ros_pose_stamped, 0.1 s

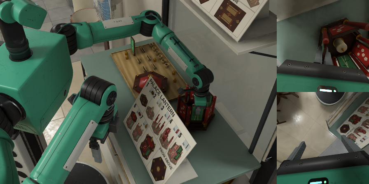R 455 -208 1308, 0 0 -100, 0 100 0, 110. L 672 315 964, 1 0 -100, -25 97 0, 5. Base. Camera 733 -708 2064, -23 68 -70, 95 31 -2
right_pose: {position: {x: 0.4553, y: -0.2084, z: 1.3079}, orientation: {x: 0.000, y: -1.000, z: 0.000, w: 0.001}}
right_gripper: {position: 0.1100}
left_pose: {position: {x: 0.6720, y: 0.3155, z: 0.9638}, orientation: {x: -0.124, y: 0.992, z: 0.000, w: 0.003}}
left_gripper: {position: 0.0050}
base: {forward: 0.0000, left: 0.0000, turn_left: 0.000}

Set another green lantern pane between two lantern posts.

right_pose: {position: {x: 0.4553, y: -0.2082, z: 1.3079}, orientation: {x: 0.000, y: -1.000, z: 0.000, w: 0.000}}
left_pose: {position: {x: 0.6726, y: 0.3148, z: 0.9596}, orientation: {x: -0.125, y: 0.992, z: 0.000, w: 0.004}}
left_gripper: {position: 0.0000}
base: {forward: 0.0001, left: -0.0001, turn_left: 0.000}
